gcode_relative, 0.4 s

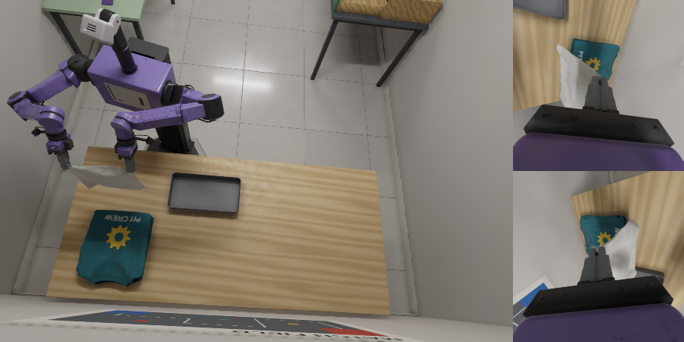R 525 -91 1229, 54 13 -83, -81 -20 -55, 4. L 464 165 1229, 54 13 -83, 81 20 55, 4. Base. Camera 827 690 2479, -38 -1 -92, -27 96 10

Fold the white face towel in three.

T1 G91 G1 X14.7 Y2.5 Z-45.7 A-1.3 B5.5 C-0.1 S0.0
T2 G91 G1 X13.9 Y4.5 Z-46.0 A-1.5 B5.6 C0.0 S0.0
